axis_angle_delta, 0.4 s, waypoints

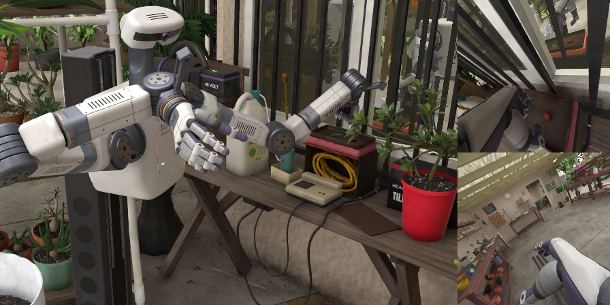R 454 -407 547, 94 2 -35, 4 -100 7, 96, tips 15 -12 123, 21 106 124, 4 106 125, -13 107 122, -28 104 102. L 513 697 254, 9 5 -99, 40 -91 0, 23, tips 17 -21 108, 16 -73 109, 6 -44 75, -10 -41 66, -22 -40 59. Base. Camera 783 -1313 897, -32 88 -35, 94 35 2

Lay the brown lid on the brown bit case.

right position: 0.0 0.0 0.0
left position: 0.0 0.0 0.0; gripper: 9.6; thumb: -0.3 5.6 0.0; index: 0.4 -5.6 -0.1; middle: -0.3 -8.6 3.3; ring: -0.2 -8.3 4.2; little: -1.0 -7.6 3.4
base: 0.0 0.0 0.0
